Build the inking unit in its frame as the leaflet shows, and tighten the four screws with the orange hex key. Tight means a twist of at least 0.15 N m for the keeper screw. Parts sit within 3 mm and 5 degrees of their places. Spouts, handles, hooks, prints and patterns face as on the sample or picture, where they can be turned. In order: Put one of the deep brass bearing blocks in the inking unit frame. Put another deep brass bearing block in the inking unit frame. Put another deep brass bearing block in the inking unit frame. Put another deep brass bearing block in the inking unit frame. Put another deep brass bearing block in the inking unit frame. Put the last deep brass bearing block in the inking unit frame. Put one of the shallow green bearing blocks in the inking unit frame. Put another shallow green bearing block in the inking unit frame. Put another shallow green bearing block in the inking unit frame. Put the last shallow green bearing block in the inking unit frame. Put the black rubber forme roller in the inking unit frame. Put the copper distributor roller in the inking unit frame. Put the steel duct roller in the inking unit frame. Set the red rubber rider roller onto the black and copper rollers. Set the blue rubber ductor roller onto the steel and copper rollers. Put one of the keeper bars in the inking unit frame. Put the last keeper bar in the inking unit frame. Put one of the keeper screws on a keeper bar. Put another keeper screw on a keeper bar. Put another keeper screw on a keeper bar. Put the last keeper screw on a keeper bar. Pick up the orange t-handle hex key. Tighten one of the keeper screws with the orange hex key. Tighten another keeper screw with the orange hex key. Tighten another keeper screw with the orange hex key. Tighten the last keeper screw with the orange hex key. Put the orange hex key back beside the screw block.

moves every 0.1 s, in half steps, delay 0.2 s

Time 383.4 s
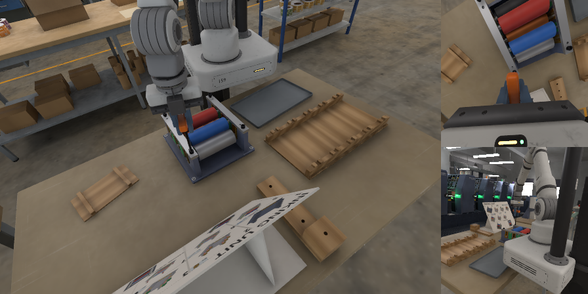C547 R470593349500600500599500513017e482473419

hold
R500494500500502500500
R500488500500494500500
R500490500500454500500
R499496502498412499500
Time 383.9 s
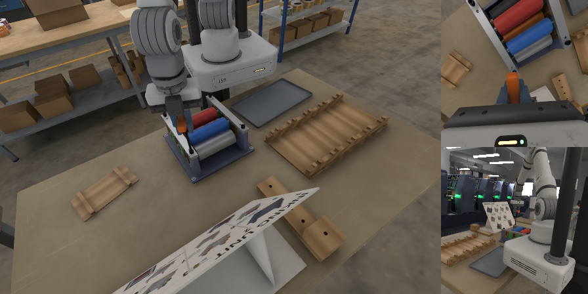C547 R470592349500600500599500512017e482472419

R500500500500394500500
R500500500500390500500
R500500500501390498500
R498498499501390498500
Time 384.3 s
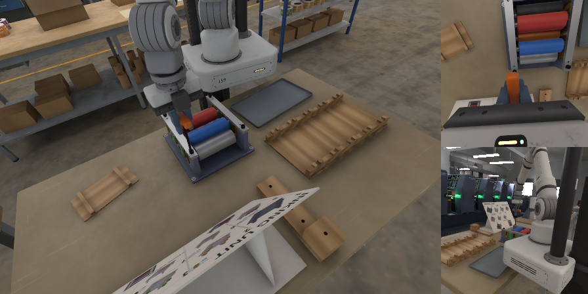C547 R470591349500600500572500569017e482472420

R498498499500390500500
R500500500500390500500
R502500501501390498500
R500500500501390498500
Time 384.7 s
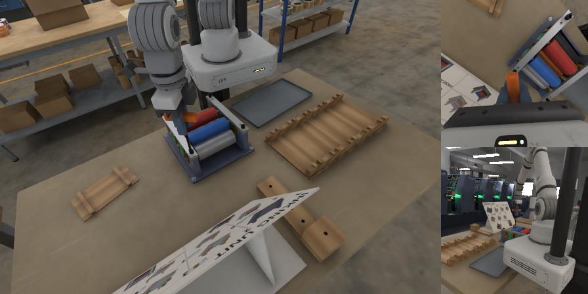C547 R470591349500600500497500600017e482472420

R500500500500390500500
R500498500500390500500
R502498501500388500500
R500500500500388500500
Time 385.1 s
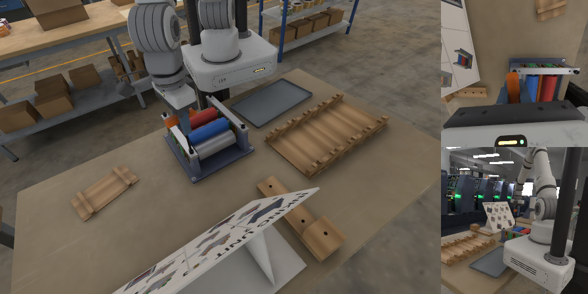C547 R470591349500600500424500565017e482472420

R500500500501390498500
R500500500501390498500
R500500500500390500500
R502498501500390500500
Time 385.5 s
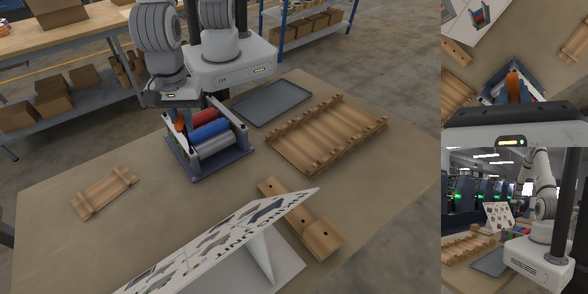C547 R470591349500600500401500487017e482472419

R502498501500390500500
R500500500500394500500
R500506500500420500500
R500510500500452500500
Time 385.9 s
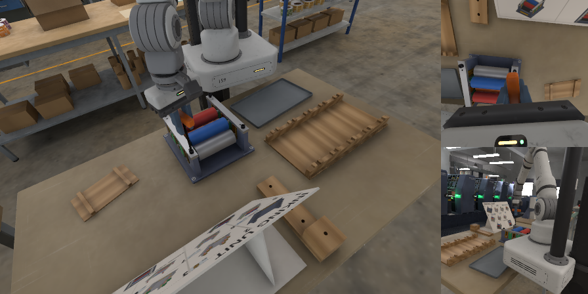C547 R470591349500600500442500418017e482472419

R500506500500492500500
R500502500498530499500
R500500500498568499500
R500500500500596500500
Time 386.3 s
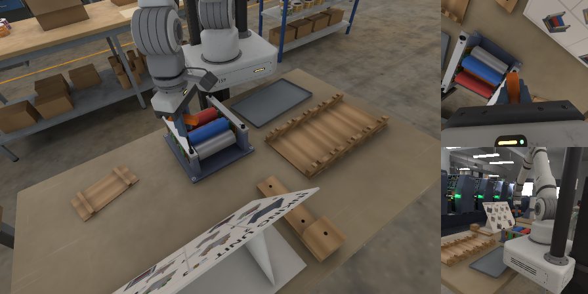C547 R470592349499600500464500407017e482473419

R501500498500608500500
R500500500500610500500
R500500500500612500500
R500500500500612500500
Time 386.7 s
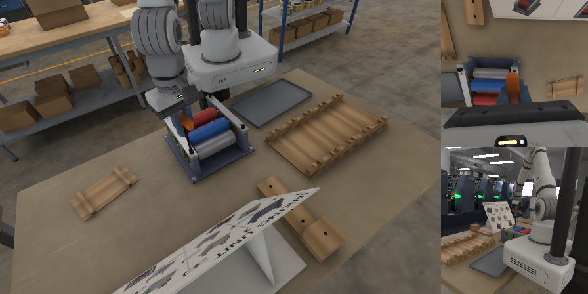C547 R470593349500600500412500453017e482473419

R500500500500610500500
R500500500498610499500
R500500500500610500500
R500500500500610500500
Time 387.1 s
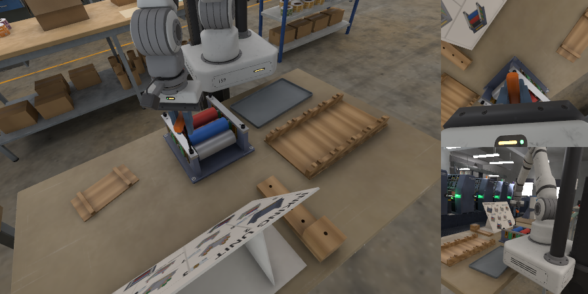C547 R470593349500600500406500534017e482473419

R500500500500610500500
R500500500499612502500
R500500500499612502500
R500500500500610500500
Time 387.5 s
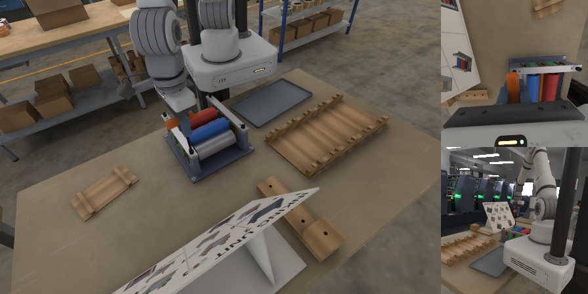C547 R470593349500600500462500593017e482473418

R500500500498610499500
R500500500499610502500
R500500500499610502500
R500500500499610502500
